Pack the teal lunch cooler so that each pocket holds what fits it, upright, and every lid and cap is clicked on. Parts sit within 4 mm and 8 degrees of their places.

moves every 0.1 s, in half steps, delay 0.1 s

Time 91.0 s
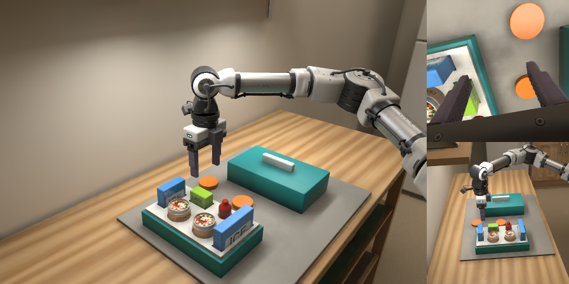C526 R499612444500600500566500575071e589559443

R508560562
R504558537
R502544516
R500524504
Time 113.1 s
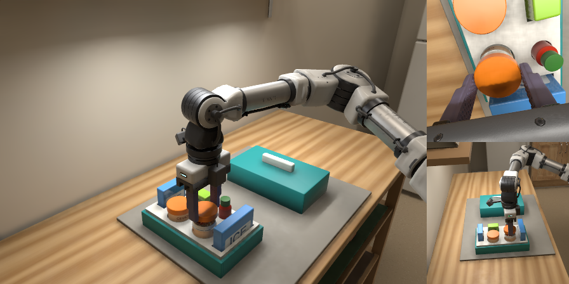C526 R499611395500600500567500574055e579556439

hold
hold
R500506500
R500512500
R501516498
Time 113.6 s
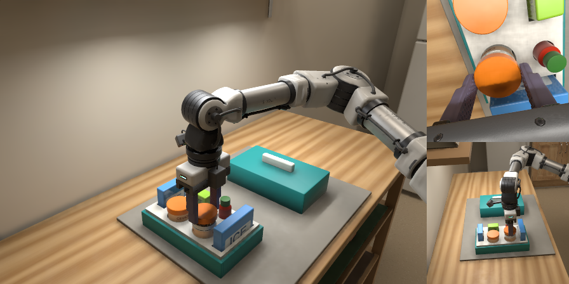C526 R499612395500600500567500574055e579556439

R501516498
R500518500
R500518500
R500516500
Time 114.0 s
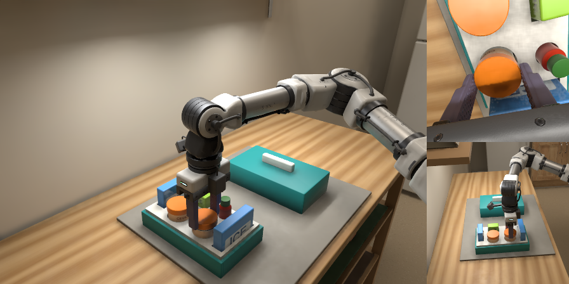C526 R499615395500600500567500574055e579558439

R500520500
R500524500
R500526500
hold
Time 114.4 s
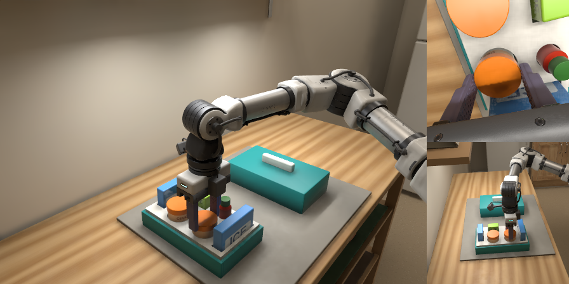C526 R499616395499600500567501574055e579558439

hold
R500514500
R500504500500500500511
R500502500
hold
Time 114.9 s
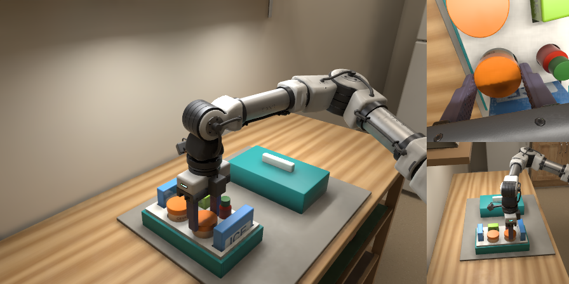C526 R499616395499600500567501574055e579558439

hold
R500496500
R500484500
R503468503
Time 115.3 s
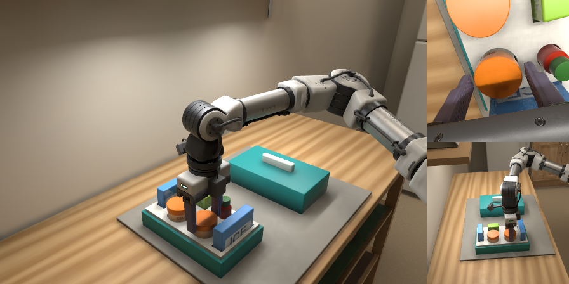C526 R499616395499600500567501574066e579558439

R513456516
R525452533500500500492
R542462553
R557476570500500500483
